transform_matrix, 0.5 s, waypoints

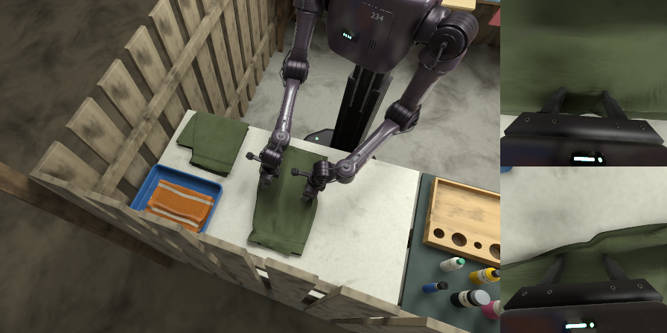R 534 -79 24, 5 -13 -99, -94 -35 0, 72. L 473 84 23, 7 -19 -98, -94 -35 0, 70. Base. Camera 919 304 1211, -29 -36 -89, -65 76 -9
right matrix: 0.343 -0.938 0.049 0.534 -0.929 -0.347 -0.130 -0.079 0.139 -0.001 -0.990 0.024; gripper: 0.072
left matrix: 0.338 -0.938 0.072 0.473 -0.918 -0.346 -0.194 0.084 0.207 -0.001 -0.978 0.023; gripper: 0.070
base: 0.000 0.000 0.000

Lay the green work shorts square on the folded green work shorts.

right matrix: 0.343 -0.938 0.048 0.535 -0.929 -0.346 -0.132 -0.079 0.141 0.001 -0.990 0.021; gripper: 0.061
left matrix: 0.339 -0.938 0.070 0.473 -0.918 -0.346 -0.193 0.084 0.206 0.001 -0.979 0.022; gripper: 0.062
